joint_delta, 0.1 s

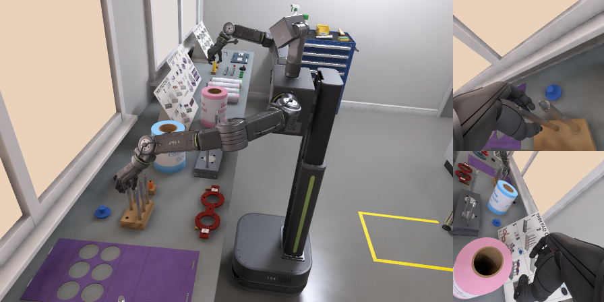R joints 2 101 11 96 125 -72 -38, 444 -419 1136, 0 0 -100, 70 71 0, 20, tips 14 16 91, 14 61 91, 5 36 62, -9 33 56, -18 33 50. L joints 102 58 -122 72 71 -47 58, 623 476 941, 0 0 -100, -86 -51 0, 21, tips 13 -22 105, 20 -56 105, 6 -56 105, -9 -33 56, -18 -33 50. Torso joints 723. Base. Camera 191 1368 1735, 7 -83 -55, -99 -12 5

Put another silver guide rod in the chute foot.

R500500500500500500500501t500499500i500500500m500500499r500501499l500500500 L500500500500500500500492t499495500i500503500m500505500r500500500l500500500 B500500500
